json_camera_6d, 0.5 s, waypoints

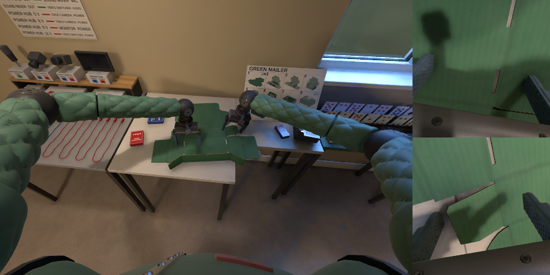R 143 -44 966, -26 63 74, -96 -14 -22, 97. L -98 28 931, 0 78 63, -100 1 0, 110. Base. Head 0 50. Camera 753, 0 -64 -77
{"right": {"position": [0.143, -0.044, 0.966], "rotation": [0.034, 0.767, -0.640, -0.965, -0.142, -0.221], "gripper": 0.097}, "left": {"position": [-0.098, 0.028, 0.931], "rotation": [0.006, 0.632, -0.775, -1.000, 0.006, -0.002], "gripper": 0.110}, "base": [0.000, 0.000, 0.000], "head": [-0.002, 0.872]}

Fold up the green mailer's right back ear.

{"right": {"position": [0.119, -0.060, 0.946], "rotation": [0.035, 0.770, -0.637, -0.915, -0.232, -0.330], "gripper": 0.097}, "left": {"position": [-0.098, 0.033, 0.934], "rotation": [0.001, 0.628, -0.779, -1.000, 0.001, 0.000], "gripper": 0.110}, "base": [0.000, 0.000, -0.002], "head": [-0.003, 0.871]}
